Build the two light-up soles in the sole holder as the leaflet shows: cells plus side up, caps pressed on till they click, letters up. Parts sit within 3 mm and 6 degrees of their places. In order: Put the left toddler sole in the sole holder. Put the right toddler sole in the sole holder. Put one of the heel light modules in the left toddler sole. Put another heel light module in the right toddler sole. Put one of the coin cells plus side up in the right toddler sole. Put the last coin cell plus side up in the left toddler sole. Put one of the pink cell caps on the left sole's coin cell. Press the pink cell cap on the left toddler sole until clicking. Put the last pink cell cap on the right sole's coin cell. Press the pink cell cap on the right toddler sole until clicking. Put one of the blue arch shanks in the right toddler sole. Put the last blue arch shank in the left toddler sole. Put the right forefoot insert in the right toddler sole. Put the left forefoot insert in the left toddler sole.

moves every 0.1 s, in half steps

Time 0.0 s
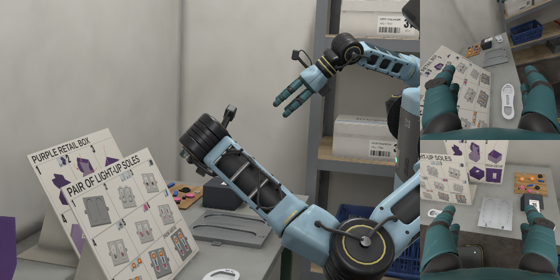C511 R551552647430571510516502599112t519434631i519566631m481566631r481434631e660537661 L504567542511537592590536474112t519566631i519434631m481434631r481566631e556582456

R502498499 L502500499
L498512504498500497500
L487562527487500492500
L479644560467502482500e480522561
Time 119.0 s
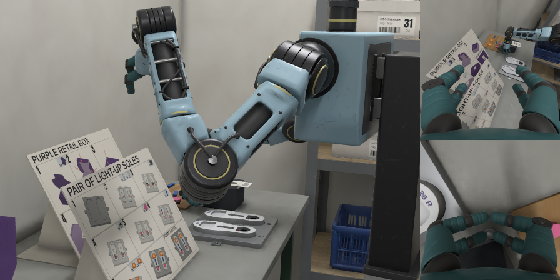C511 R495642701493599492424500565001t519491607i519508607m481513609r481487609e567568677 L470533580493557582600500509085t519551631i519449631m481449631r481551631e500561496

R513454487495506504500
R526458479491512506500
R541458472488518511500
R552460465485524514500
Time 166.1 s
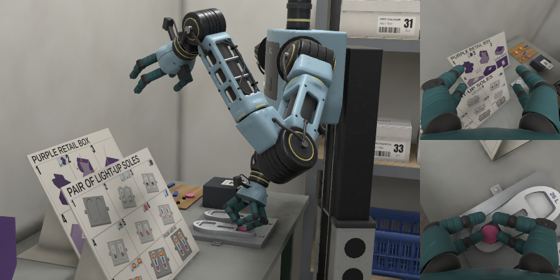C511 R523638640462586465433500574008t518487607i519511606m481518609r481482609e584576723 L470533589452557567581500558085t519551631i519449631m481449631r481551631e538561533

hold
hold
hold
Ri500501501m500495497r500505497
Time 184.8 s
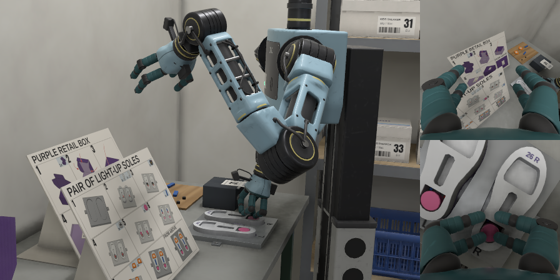C511 R531640669469595493479500598012t518486609i519514609m481513607r481487607e593565731 L470533589452557567581500558085t519551631i519449631m481449631r481551631e539561533

Rm500502504r500499504
Rm500502505
Rr500498505
Rm500502505
Rm500502505r500498505
R499514503m500502506r500497506
R499516503
hold
Rm500503506
Rr500496506
hold
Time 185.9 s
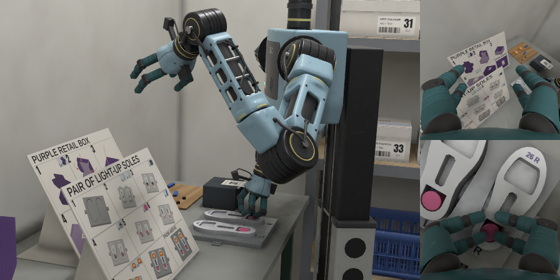C511 R531639669469595493479501598012t518486609i519514609m481513608r481487608e593565730 L470533589452557567581500558085t519551631i519449631m481449631r481551631e539561533

Rm500503507
Rm500504507
R497510504r500495506
R496498502r500495506
R482484504500498504500t500499500i500501500m500506507r500494506e491502509
R460470508500496504500m500507506r500494505e479512512
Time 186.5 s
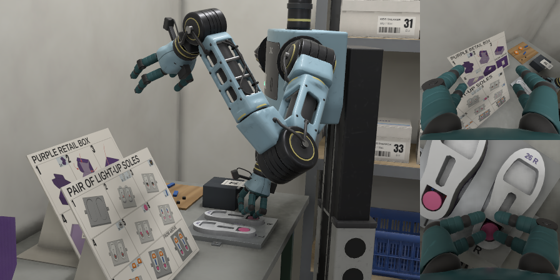C511 R530638669469595493479500598012t518486609i519514609m481514611r481485611e593565731 L470533589452557567581500558085t519551631i519449631m481449631r481551631e538561533

R430466515499492503500r500495503
R406470522499488503500m500500497r500501497
R389480528499484503500m500497495r500503496
R383486533499482503500m500497495r500504496e419540521
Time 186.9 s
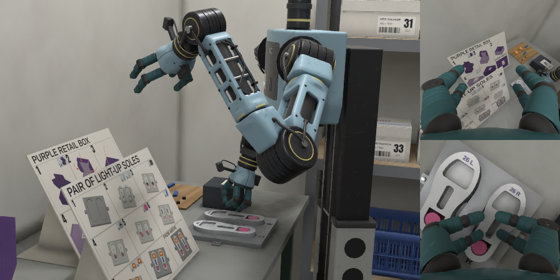C511 R516634672468594491473500596013t518485609i519515609m481517612r481483612e585571733 L470532589452557567581500558085t519551631i519449631m481449631r481551631e538561532

R384492540499480503500r500502497
R385494548499478503500m500499498
R388496553499476503500
R391496560499474503500
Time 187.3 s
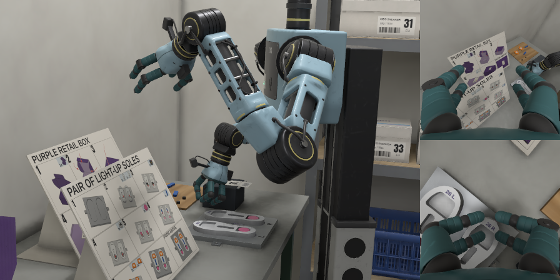C511 R497633679469594487461500592013t518485609i519515609m481515609r481485609e571575737 L470533589452557567581500558085t519551631i519449631m481449631r481551631e539561533

R398496570497472504500
R405494580497470504500e430472562
R417494590495470504500e439458568
R425492599496470506500
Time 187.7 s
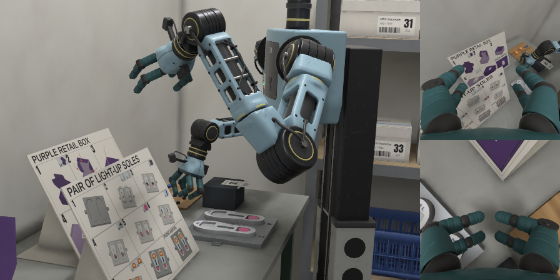C511 R480632691470593480446501584014t518485609i519515609m481515609r481485609e558572747 L470533589452557567581500558085t519551631i519449631m481449631r481551631e539561533

R439494609496470506500
R453494615496470506500
R463494619494472505500
R474496623494474505500
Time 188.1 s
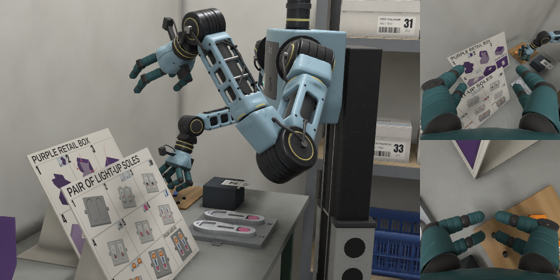C511 R471631709471592473432501573014t518485609i519515609m481515609r481485609e553562757 L470532590452557567581500558085t519551631i519449631m481449631r481551631e539561533

R481498624494474505500
R488498625494476507500
R493500625493476508500
R496504623492476506500
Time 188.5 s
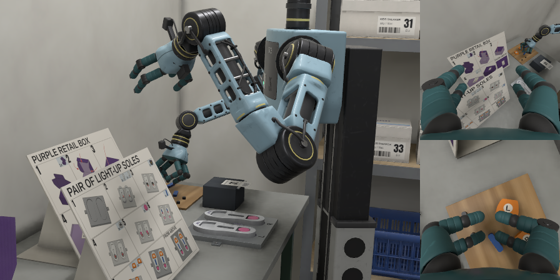C511 R468631730473590465422501563014t518485609i519515609m481515609r481485609e553552763 L470532590452557567581500558085t519551631i519449631m481449631r481551631e539561533

R498508623494476505500
R498510623494474505500
R500514617494474505500
R500518608495472504500
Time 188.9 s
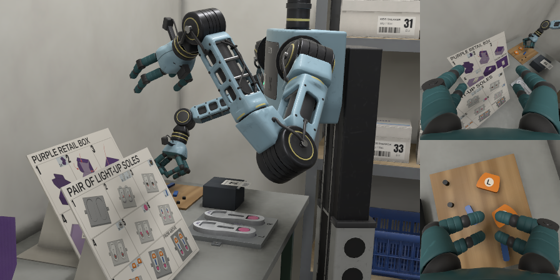C511 R467632751476587457414501551014t518485609i519515609m481515609r481485609e550553763 L470532590452557567581500558085t519551631i519449631m481449631r481551631e539561533

R501524586497474504500
R502530556499478503500
R503528530501484502500
R503520512
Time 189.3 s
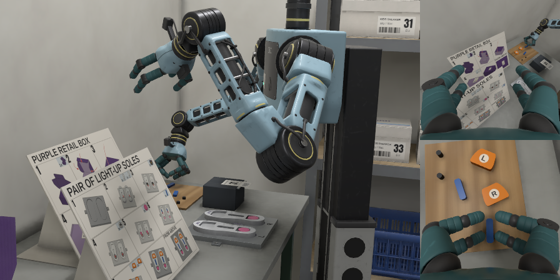C511 R467637763480585452408500539014t518485609i519515609m481515609r481485609e542558760 L470532590452557567581500558085t519551631i519449631m481449631r481551631e539561533

R503508501
hold
hold
R502498499500500500500
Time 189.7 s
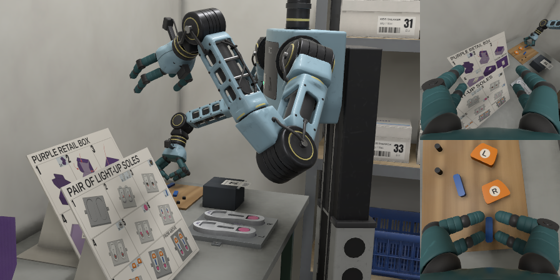C511 R468638763480586452407500538014t518485609i519515609m481515609r481485609e541559759 L470532590452557567581500558085t519551631i519449631m481449631r481551631e539561533

hold
hold
R503506496
R504514494
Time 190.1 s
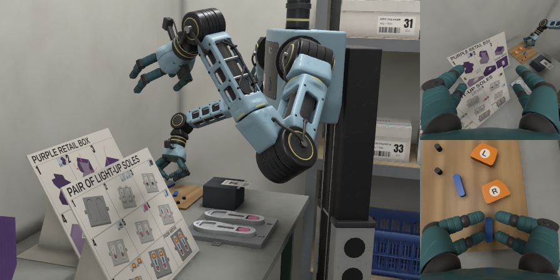C511 R468639763480586452407500537014t518485609i519515609m481515609r481485609e541559759 L470533590452557567581500558085t519551631i519449631m481449631r481551631e539561533

R504518494
R503516496t500505500i500495500m500495500r500505500
R503512496
Rt500505500i500495500m500495500r500505500
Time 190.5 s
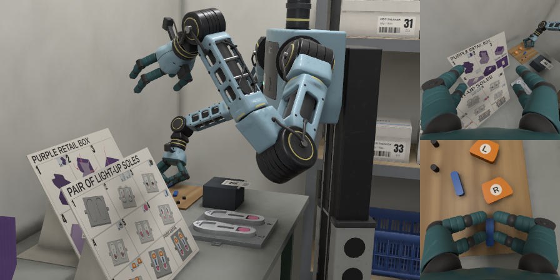C511 R468641762480586452407500538006t518489609i519511609m481511609r481488609e540560758 L470533590452557567581500558085t519551631i519449631m481449631r481551631e539561533

Rt500505500i500495500m500495500r500505500
R502500499t500505500i500495500m500500501r500500501
Rt500505500i500495500m500501500r500499500
Rt500500499i500499499m500498499r500502499
Rt500501499i500498498m500495498r500505498
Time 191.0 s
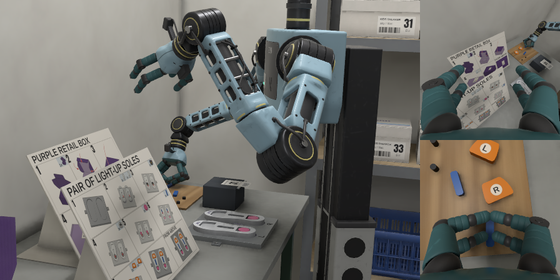C511 R468642762480586452407500538000t518493609i519507610m481510609r481490609e540560758 L470533590452557567581500558085t519551631i519449631m481449631r481551631e539561533

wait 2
Ri500498499
Rt500501499
hold
R502496499
R502490499
R502482499
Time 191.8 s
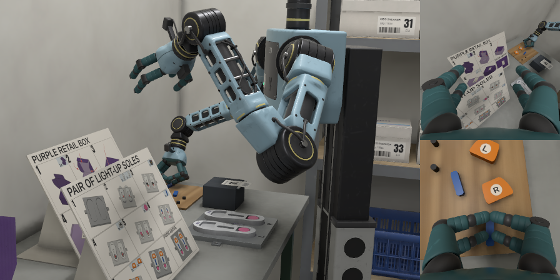C511 R468641762481586452407500538000t519494609i519507609m481510610r481490610e540560758 L470533590452557567581500558085t519551631i519449631m481449631r481551631e539561533

R502476499
hold
R504488498
hold
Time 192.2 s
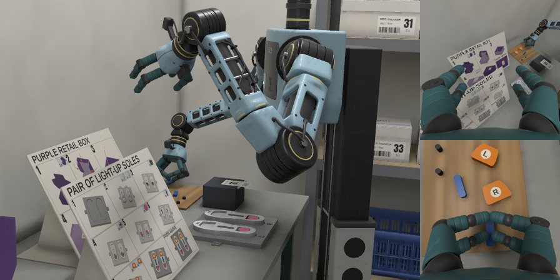C511 R468638762480586452407500538000t519494609i519507609m481510610r481490610e542559759 L470532590452557567581500558085t519551631i519449631m481449631r481551631e539561533

hold
hold
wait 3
R504498498
hold
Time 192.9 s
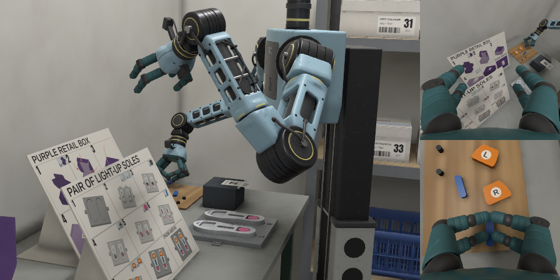C511 R468638762480586452407500538000t519494609i519507609m481510610r481490610e542559759 L470533590452557567581500558085t519551631i519449631m481449631r481551631e539561533

hold
hold
R500486487500506500500
R497476470500512500500
R494468441500522500500
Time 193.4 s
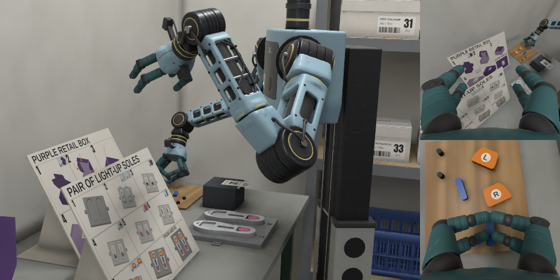C511 R468637761479586453408500540000t519494609i519507609m481510610r481490610e544557760 L470533590452557567581500558085t519551631i519449631m481449631r481551631e539561533

R493468415500532500500
R493472393500538500500
R494478379500542500500
R495484372500542500500
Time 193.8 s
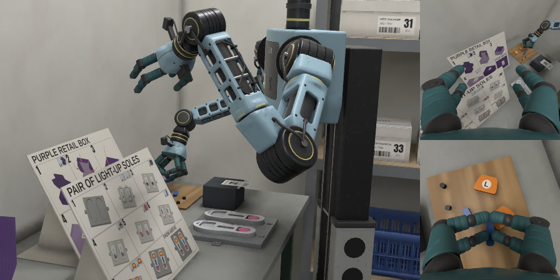C511 R466632745471587459418500557000t519494609i519507609m481510610r481490610e552554763 L470532590452557567581500558085t519551631i519449631m481449631r481551631e539561533

R498488370500542500500
R500492369499540498500
R505494369499540498500
R509494370499538498500
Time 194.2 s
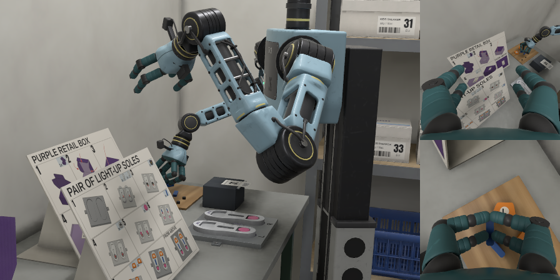C511 R466631724464587467434500575000t519494609i519507609m481510610r481490610e554555762 L470533590452557567581500558085t519551631i519449631m481449631r481551631e539561533

R513494372500538500500
R521494373502540499500
R530496377502542499500
R546494383501544497500
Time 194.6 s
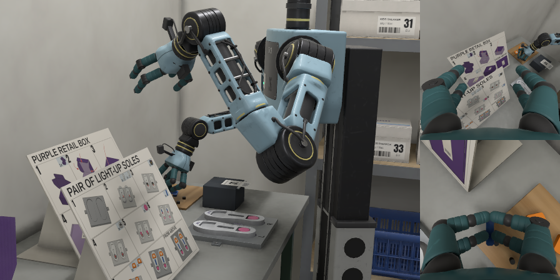C511 R469631703459588477452501588000t519494609i519507609m481510610r481490610e558568751 L470533590452557567581500558085t519551631i519449631m481449631r481551631e539561533

R560494392499546498500
R577494406500546500500
R590496420501548502500
R602498434501548502500e595510415
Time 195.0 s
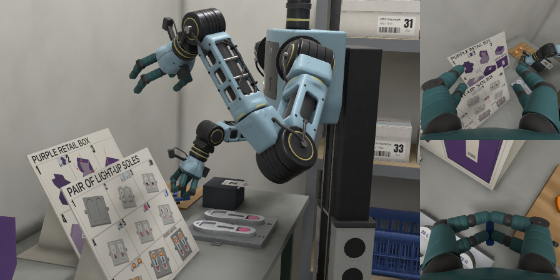C511 R480630687455588488477501597000t519494609i519507609m481510610r481490610e569577735 L470533589452557567581500558085t519551631i519449631m481449631r481551631e539561533

R608500447501548502500e602492421
R614502455502546504500e605472428
R615506463503546505500e607458432
R612508469503542505500e596450441
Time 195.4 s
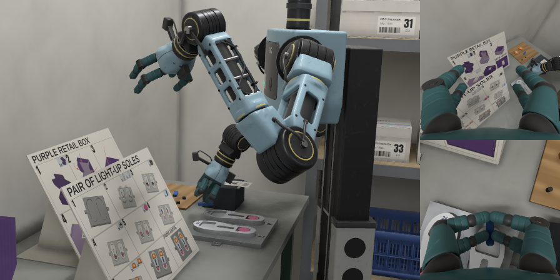C511 R498630679452588502504501600000t519494609i519507609m481510610r481490610e586574723 L470533589452557567581500558085t519551631i519449631m481449631r481551631e538561533

R602512476503538505500
R585514484502530504500
R572516488502526504500
R557518493501520502500
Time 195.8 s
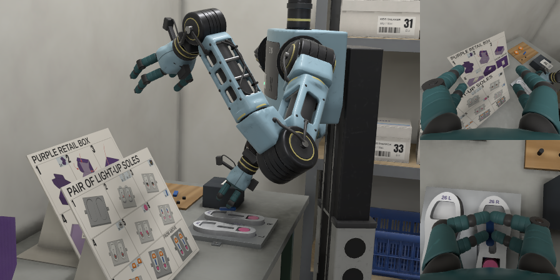C511 R514632675451586512524500597000t519494609i519507609m481510610r481490610e598566715 L470533589452557567581500558085t519551631i519449631m481449631r481551631e538561533

R544522495501516502500
R528516498
R513510500
hold
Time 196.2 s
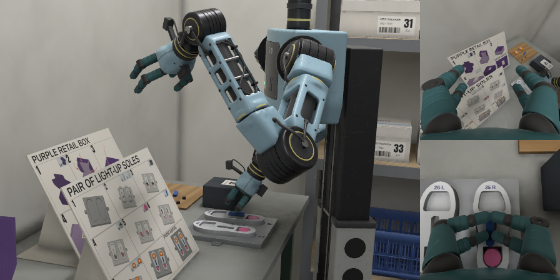C511 R519635675451586516531500595000t519494609i519507609m481510610r481490610e601563713 L470533589452557567581500558085t519551631i519449631m481449631r481551631e538561533

hold
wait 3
R499500503
R500502504
hold
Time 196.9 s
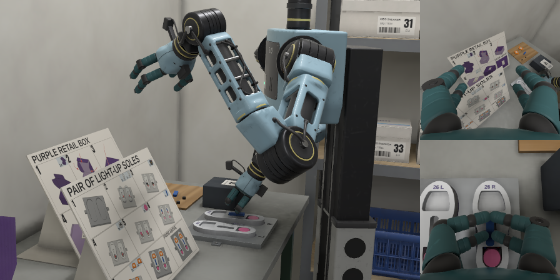C511 R519635675451586516531500595000t519494609i519507609m481510610r481490610e601564713 L470533589452557567581500558085t519551631i519449631m481449631r481551631e539561533

hold
hold
R499500503
R498500505
R499500507
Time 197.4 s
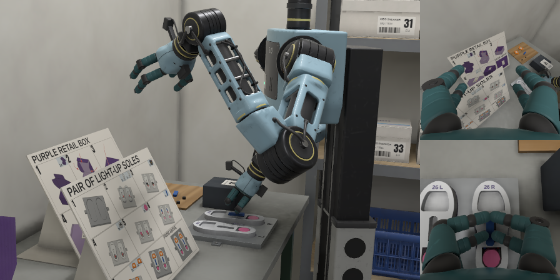C511 R519636675451586516531500595000t519494609i519507609m481510610r481490610e601564713 L470533589452557567581500558085t519551631i519449631m481449631r481551631e539561533

R499502507
R501504506500498500500
R500508504
R501510502
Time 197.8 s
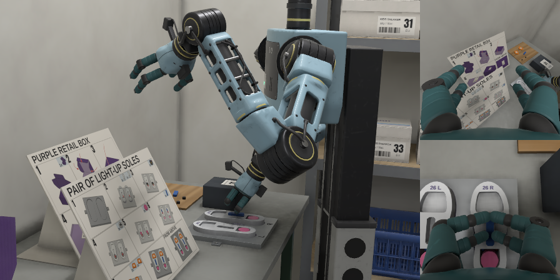C511 R519636676451586516530500595000t519494609i519507609m481510610r481490610e601564714 L470533589452557567581500558085t519551631i519449631m481449631r481551631e539561533

R501510502
hold
hold
hold
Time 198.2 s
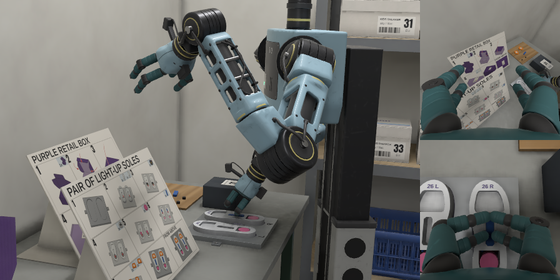C511 R519637676451586515530500595000t519494609i519507609m481510610r481490610e601564714 L470533589452557567581500558085t519551631i519449631m481449631r481551631e539561533

hold
Rt500498500i500501499m500498498r500502498
Rt500494500i500505500m500502498r500499498
Rt500492500i500508500m500504499r500496499
Rm500505499r500495499
Rr500496500
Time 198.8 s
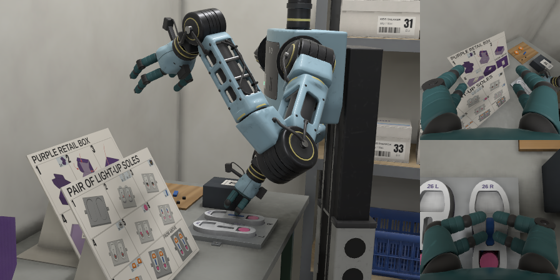C511 R519637676451586515530500595010t519486609i519513609m481513609r481487609e601564714 L470533589452557567581500558085t519551631i519449631m481449631r481551631e539561533

Rm500502500r500498500
hold
hold
R487490502500496500500
R472480502500490500500e484514514
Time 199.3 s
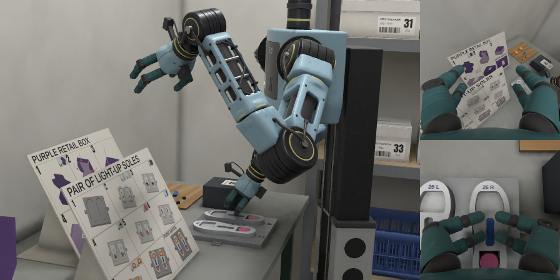C511 R518637676451586515529500596013t519485609i519515609m481515609r481486609e601564714 L470533589452557567581500558085t519551631i519449631m481449631r481551631e539561533

R445474506500478500500e469528528
R423478510500468500500e450540539
R407484513498460501500e435546549
R402488518498456501500e423544557
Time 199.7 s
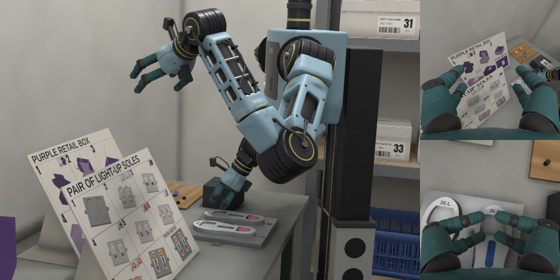C511 R505633677449586506511500599013t519485609i519515609m481515609r481486609e594570719 L470533589452557567581500558085t519551631i519449631m481449631r481551631e538561533

R404492521498456501500e416538566
R407494524498454501500
R412496529498454501500
R416494533498454501500
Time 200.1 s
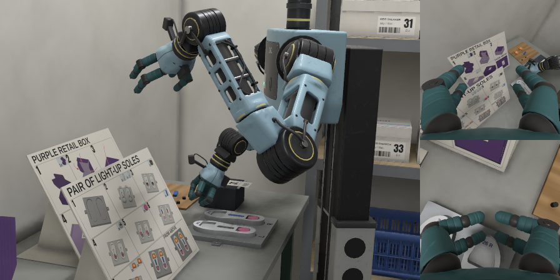C511 R490633680449586492485500599013t519485609i519515609m481515609r481485609e579576730 L470533589452557567581500558085t519551631i519449631m481449631r481551631e539561533

R420492538499454503500
R425492542499454503500
R431492550499454503500e412464590
R439490558500454500500
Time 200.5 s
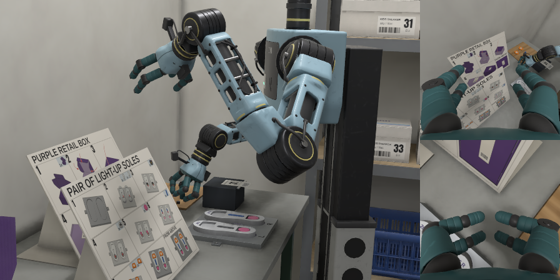C511 R477631687452585479459500591013t519485609i519515609m481515609r481485609e565574743 L470533589452557567581500558085t519551631i519449631m481449631r481551631e539561533

R448490567500454500500
R456490572500454500500
R467492575498454501500
R476494576498454501500
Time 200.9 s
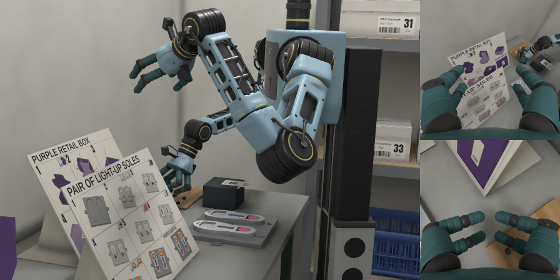C511 R470630698459585467436500577013t519485609i519515609m481515609r481485609e553562757 L470533590452557567581500558085t519551631i519449631m481449631r481551631e538561533

R483496577500454500500
R490500578500454500500
R497502579500456500500
R504504578499456498500
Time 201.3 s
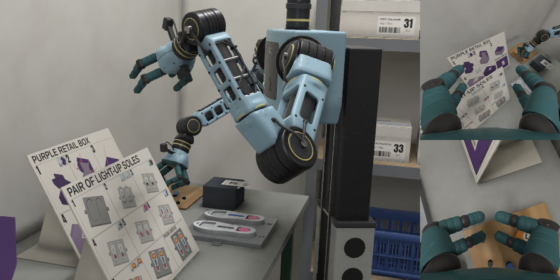C511 R468630710469585457418499558013t519485609i519515609m481515609r481485609e545549765 L470533590452557567581500558085t519551631i519449631m481449631r481551631e539561533

R507506576499454498500
R511508574500454500500
R516512572500452500500
R521516572500454500500
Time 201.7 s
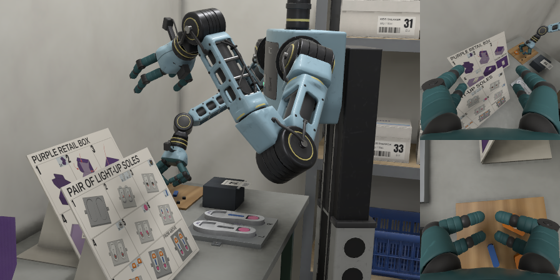C511 R470632723482585451406500534013t519485609i519515609m481515609r481485609e544546767 L470533590452557567581500558085t519551631i519449631m481449631r481551631e538561533

R524520570500454500500
R525522568502458499500
R523526553502466499500
R521526539502474499500
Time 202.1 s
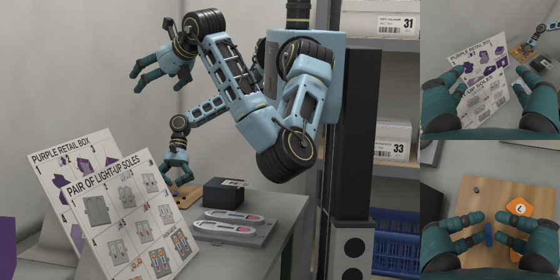C511 R474636734493585448401500512013t519485609i519515609m481515609r481485609e543549765 L470532590452557567581500558085t519551631i519449631m481449631r481551631e538561533

R514520520
hold
hold
R502500499
hold
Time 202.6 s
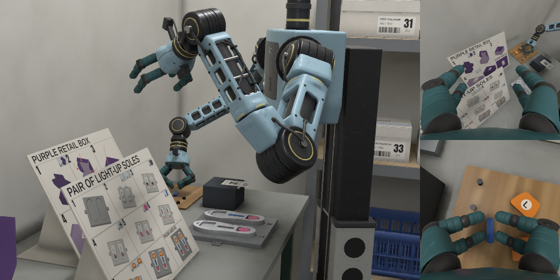C511 R475638736496586448400500508013t519485609i519515609m481515609r481485609e542551764 L470533590452557567581500558085t519551631i519449631m481449631r481551631e538561533

hold
R502506499500498500500
R501512497
R501518497
R502516499502500499500t500505500i500495500m500495500r500505500
